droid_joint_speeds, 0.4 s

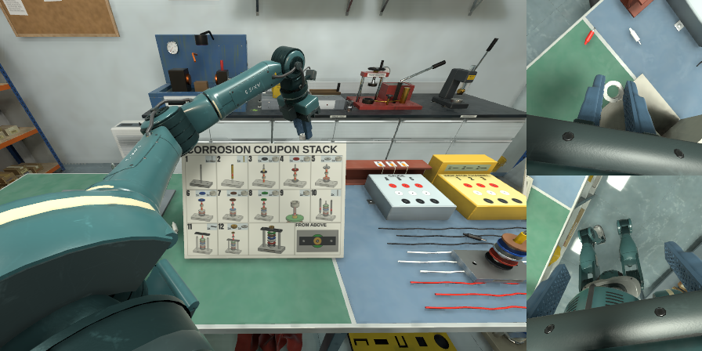R joints 133 30 -81 93 -48 115 -105, 335 -110 450, 0 0 -100, 0 -100 0, 110. L joints 90 53 -67 72 -101 88 8, 608 387 251, 40 -7 -92, -16 -99 0, 23. Torso joints 395. Base. Head 44 34. Camera 93 61 501, 60 57 -56, 69 -72 0

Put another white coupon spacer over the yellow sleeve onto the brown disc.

[0.00, 0.00, 0.00, 0.00, 0.00, 0.00, 0.00, 0.00, 0.11, -0.68, -0.09, -0.55, -0.12, -0.02, 0.04, 0.87, 0.000, 0.000, 0.000, 0.000, 0.00, 0.00]
